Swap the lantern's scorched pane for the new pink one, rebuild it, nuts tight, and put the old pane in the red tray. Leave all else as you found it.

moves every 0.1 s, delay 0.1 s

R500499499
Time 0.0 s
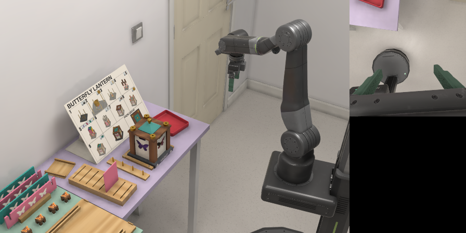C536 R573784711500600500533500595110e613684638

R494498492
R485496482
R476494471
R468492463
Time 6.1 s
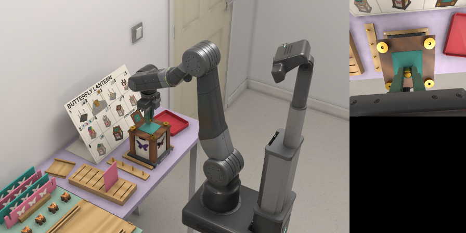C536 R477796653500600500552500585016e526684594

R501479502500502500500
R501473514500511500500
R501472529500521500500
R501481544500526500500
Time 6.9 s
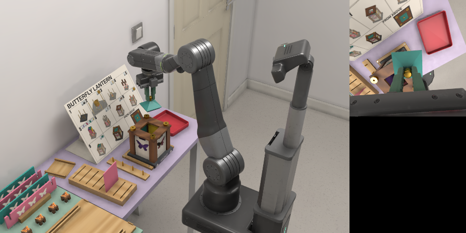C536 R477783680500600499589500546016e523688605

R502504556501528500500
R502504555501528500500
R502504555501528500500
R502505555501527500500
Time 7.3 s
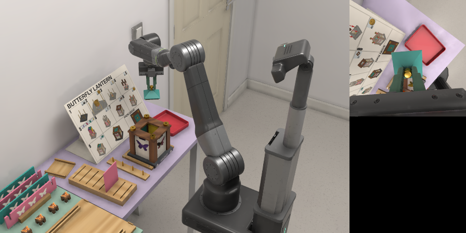C536 R477785706500600499600500504016e516698623

R501506555501527500500
R501512552501528500500
R502522547501527500500
R501535534500520500500
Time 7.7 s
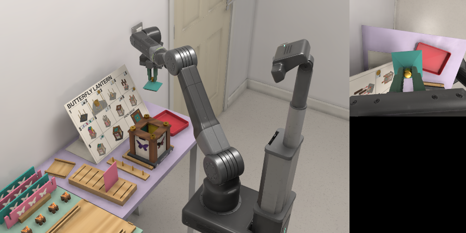C536 R477790730500600500593499462016e510713642

R500547520501512501500
R500553508501505501500
R500553500
R500549498
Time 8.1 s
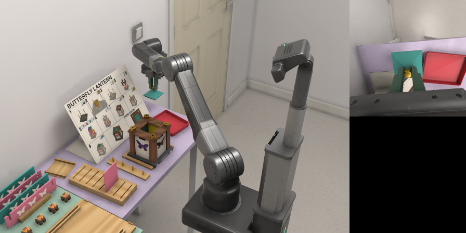C536 R478812739500600499585500448016e507727653

R500541498
R501527498
R500515498
R500510498
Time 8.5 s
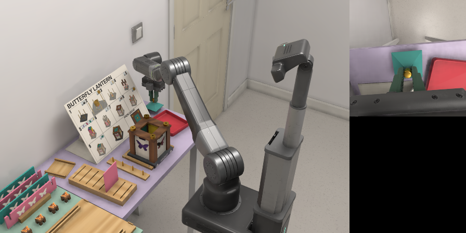C536 R478827738500600500585500448016e505733657

R500509498500500500524
hold
hold
hold
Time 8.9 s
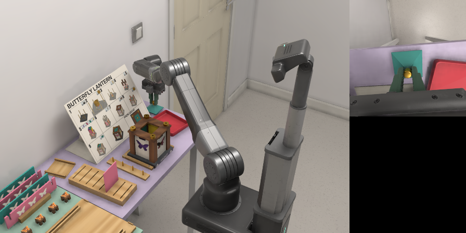C536 R477831738500600500585500448016e505735657

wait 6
R500499498
hold
hold
hold
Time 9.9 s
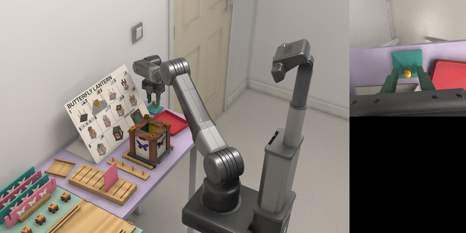C536 R477831738500600500585500448040e504735657

R501488499
R501476497500501500500
R501465490501507500500
R500460480500513500500
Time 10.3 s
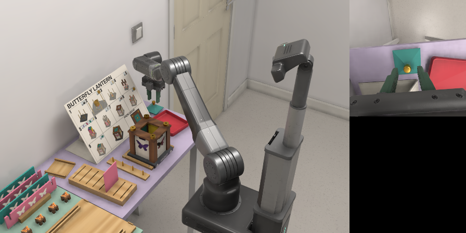C536 R478824737500600500584500446040e505732656

R500459468500517500500
R501463458500518500500
R501468451500519500500
R502473448499519500500
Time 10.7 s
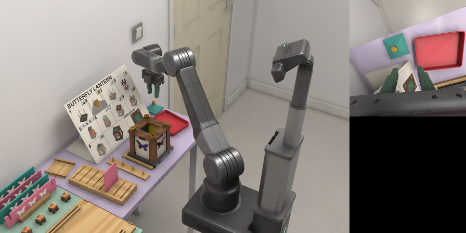C536 R478807723499600501568501426040e509716644

R501477446499518500500
R501480445499518499500
R502482444500519499500
R502484443500519500500
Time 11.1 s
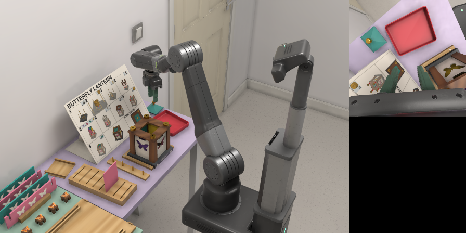C536 R479798699500600500544500410040e514700626

R501486443499518500500
R501489443499518500500
R501491443500519500500
R502492442500519500500
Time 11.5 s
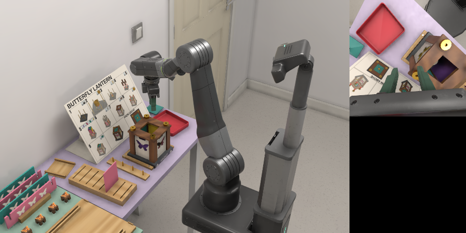C536 R480793674500600500517500401040e521689607

R502495442499519500500
R502499442499518500500
R501505444499518500500
R501511449499516500500
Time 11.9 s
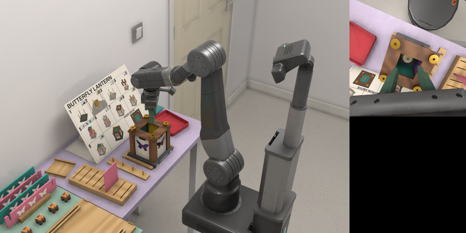C536 R481792649500600501488501401040e530683591

R501515463499511500500
R501515478500505501500
R500509491
R500503498499500500500
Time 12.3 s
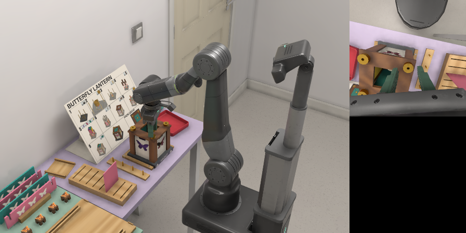C536 R481798635500600501474501403040e535682585

hold
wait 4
R501500500
hold
hold
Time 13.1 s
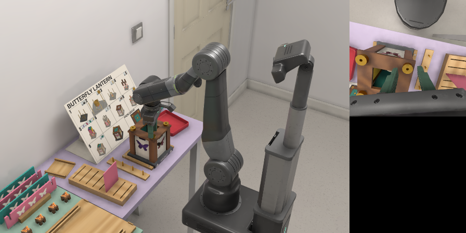C536 R481798635500600500474500403040e534682585

R500500500
hold
R500505500
R500514500
R500516500501501500460
R501508500
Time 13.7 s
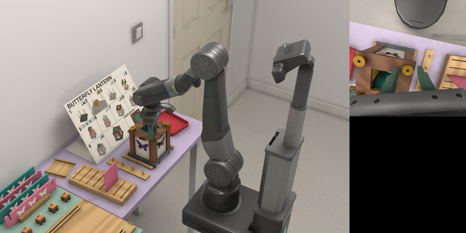C536 R481801635500600500474500403040e532682586

R501501499
hold
hold
hold
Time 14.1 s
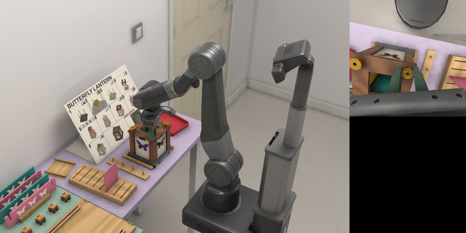C536 R481803635500600500474500404023e531683587

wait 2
R500499500500475500500
R500499500500451500500
R501499500500443500500
R501499500500442500500
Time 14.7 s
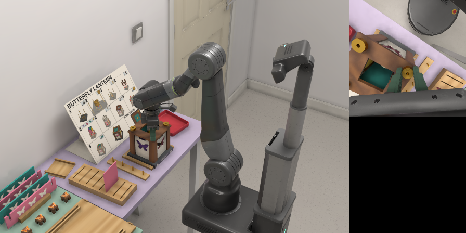C536 R481803635500600500521500402022e531683587

R501499500500442500500
R501499500500442500500
R500499500500442500500
R500499500500442500500
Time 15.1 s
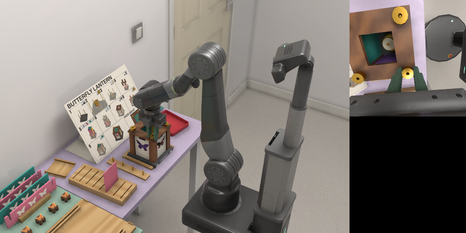C536 R481803635500600500589500455022e531683587

R500499500501442500500
R500499500501443500500
R500499500500443500500
R500499500500442500500
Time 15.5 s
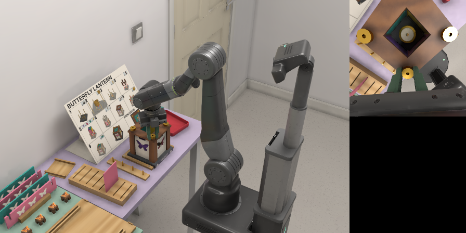C536 R481803635500600500592500540022e531683587

R500499500500442500500
R500499500501442500500
R500499500501442500500
R500499500500442500500
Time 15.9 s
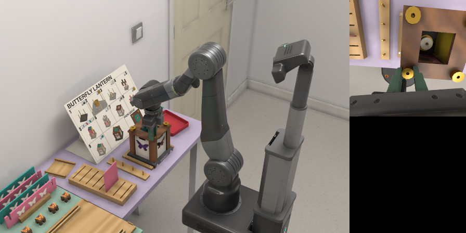C536 R481803635500600500527500596022e531683587

R500499500500442500500
R500499500501442500500
R500499500501442500500
R500499500501442500500
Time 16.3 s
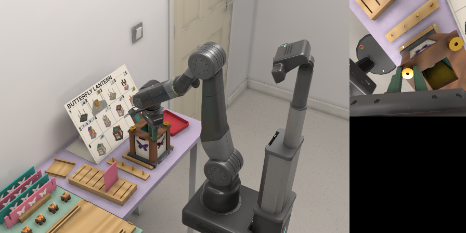C536 R481803635500600500442500582022e531683587

R500499500501442500500
R500499500501442500500
R500499500500442500500
R500499500500442500500
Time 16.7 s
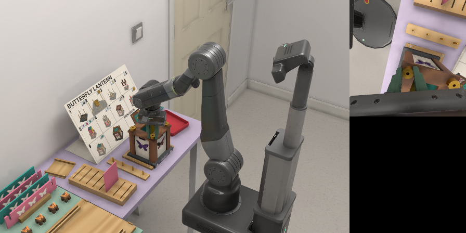C536 R481803635500600500400500507022e531683587

R500499500500443500500
R500499500500447500512
R500499500500466500500
hold
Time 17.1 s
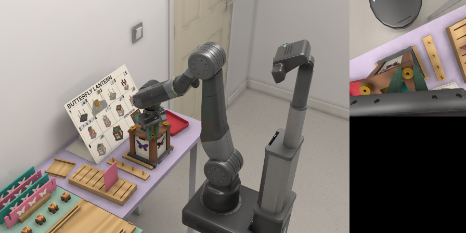C536 R481803635500600500426500433022e531683587

hold
hold
R501500499
R501500499500504500500
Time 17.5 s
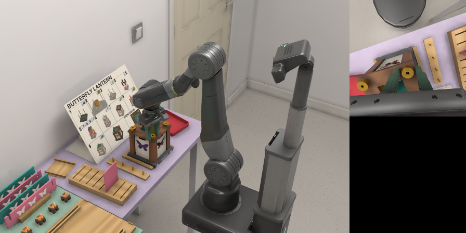C536 R481803635500600500429500430034e531683587

R501500499500524500500
R501499500500546500500
R500499500500556500500
R500500500500558500500
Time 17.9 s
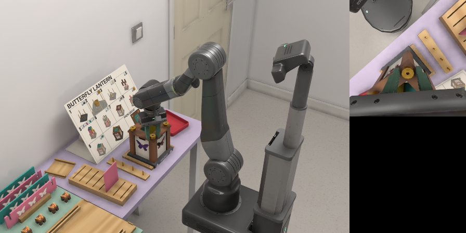C536 R481803635500600500405500470034e531683587

R501500499500558500500
R501499499500558500500
R500499500500558500500
R500500500500558500500
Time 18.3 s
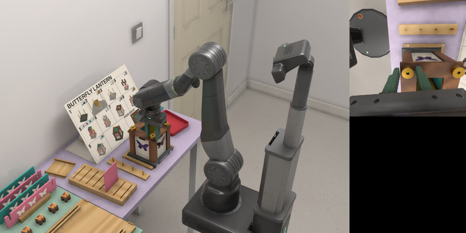C536 R481803635500600500416500555034e531682587

R501500500500558500500
R501500499500558500500
R500499499500558500500
R500499500500557500500
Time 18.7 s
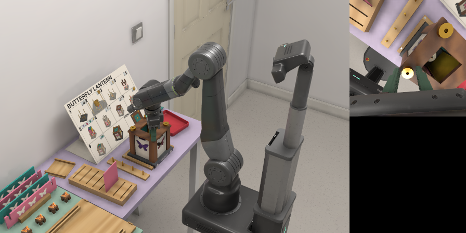C536 R481803635500600500490500600034e531682587

R500500500500557500500
R501500500500558500500
R501499499500558501500
R501499499500558501500
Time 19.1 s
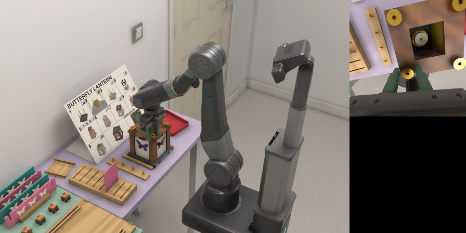C536 R481803635500600500571500571034e531683587

R500500500500558500500
R500500500499558500500
R500499500500558500500
R501499500500557500500
